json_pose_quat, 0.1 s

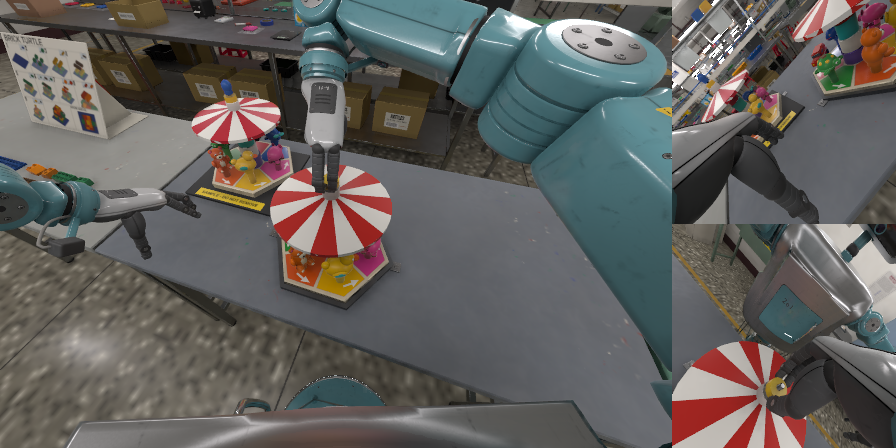R 463 -3 235, 0 0 -100, -99 16 0, 25, tips 14 26 125, 21 66 126, 4 65 125. L 453 331 106, 0 -1 -100, -87 50 0, 96, tips 15 12 123, 21 -106 124, 4 -106 125. Base. Camera 170 -2 487, 61 -2 -79, -3 -100 0
{"right": {"position": [0.463, -0.003, 0.235], "rotation": [0.000, -0.649, 0.761, -0.001], "gripper": 0.025, "thumb": [0.014, 0.026, 0.125], "index": [0.021, 0.066, 0.126], "middle": [0.004, 0.065, 0.125]}, "left": {"position": [0.453, 0.331, 0.106], "rotation": [0.000, 0.501, -0.865, 0.003], "gripper": 0.096, "thumb": [0.015, 0.012, 0.123], "index": [0.021, -0.106, 0.124], "middle": [0.004, -0.106, 0.125]}, "base": [0.000, 0.000, 0.000]}

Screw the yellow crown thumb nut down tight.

{"right": {"rotation": [0.000, -0.477, 0.879, -0.001], "gripper": 0.008, "thumb": [0.015, 0.029, 0.124], "index": [0.021, 0.064, 0.125], "middle": [0.004, 0.067, 0.125]}}
